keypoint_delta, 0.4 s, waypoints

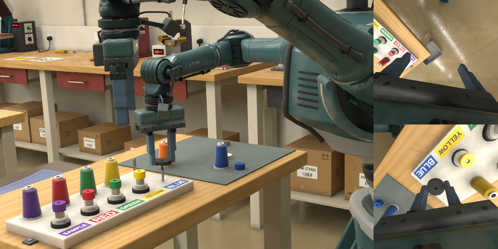R -79 401 1422, 0 100 0, -92 0 -38, 38. L -111 199 1013, 0 100 0, 0 0 -100, 110. Base. Camera 479, -1 22 98, 100 5 0

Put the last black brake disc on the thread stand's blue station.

R500503500491500496509500504 L500500500
